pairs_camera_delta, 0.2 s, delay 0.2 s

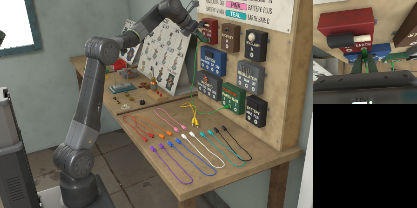R 214 -299 1486, 69 49 53, 39 36 -85, 13. Base. Camera 1541, -6 -91 -42

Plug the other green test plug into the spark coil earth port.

position x=+10 y=-3 z=+4 rotation rx=+0.3 ry=+0.2 rz=-0.5 grip=-13 | base forward=+0 left=+0 turn_left=+0.0
